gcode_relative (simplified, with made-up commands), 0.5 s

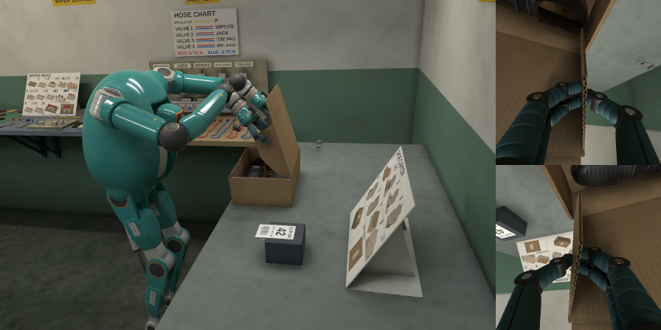R 578 -121 258, 70 -13 -71, 23 97 4, 0, tips 0 -14 144, 12 2 144, -12 0 143. L 571 155 258, 69 15 -71, -26 96 -5, 0, tips 0 14 144, 12 -1 144, -12 0 143. Base. Camera 847 -1531 735, -23 90 -37, 97 22 -6

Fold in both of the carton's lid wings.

T1 G91 G1 X-25.6 Y-4.8 Z-24.5 A-0.2 B-14.6 C4.8 S0.0
T2 G91 G1 X-25.1 Y3.8 Z-22.8 A1.1 B-14.3 C-5.1 S0.0
T2 M100 (index) 0.0 1.7 -0.9
T2 M100 (middle) 0.0 -1.8 1.9
